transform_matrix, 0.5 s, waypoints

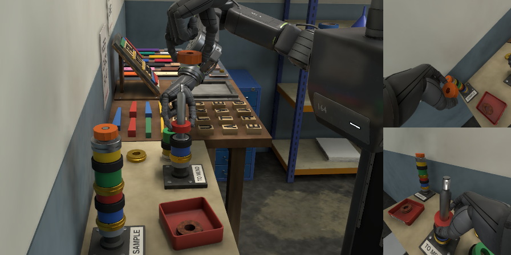R 486 -90 987, 0 59 -81, 100 0 0, 24, tips 12 14 104, 12 63 105, 6 38 53, -8 36 47, -18 35 43. L 550 119 1194, 0 0 -100, -93 36 0, 20, tips 13 -16 105, 12 -61 105, 5 -37 53, -8 -36 47, -18 -35 42. Base. Camera 783 724 1346, -34 -86 -39, -93 36 3
right matrix: 0.003 1.000 0.000 0.486 0.810 -0.003 0.587 -0.090 0.586 -0.001 -0.810 0.987; gripper: 0.024; thumb: 0.012 0.014 0.104; index: 0.012 0.063 0.105; middle: 0.006 0.038 0.053; ring: -0.008 0.036 0.047; little: -0.018 0.035 0.043
left matrix: -0.363 -0.932 0.002 0.550 -0.932 0.363 0.003 0.119 -0.004 -0.001 -1.000 1.194; gripper: 0.020; thumb: 0.013 -0.016 0.105; index: 0.012 -0.061 0.105; middle: 0.005 -0.037 0.053; ring: -0.008 -0.036 0.047; little: -0.018 -0.035 0.042
base: 0.000 0.000 0.000

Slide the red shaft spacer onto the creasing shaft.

right matrix: 0.004 1.000 0.002 0.486 0.811 -0.004 0.586 -0.091 0.586 -0.001 -0.811 0.970; gripper: 0.009; thumb: 0.014 0.037 0.099; index: 0.015 0.041 0.099; ring: -0.009 0.035 0.047
left matrix: -0.363 -0.932 0.002 0.549 -0.932 0.363 0.002 0.119 -0.003 -0.002 -1.000 1.194; gripper: 0.005; thumb: 0.015 -0.038 0.099; index: 0.015 -0.040 0.099; ring: -0.008 -0.035 0.048
base: 0.000 0.000 -0.001
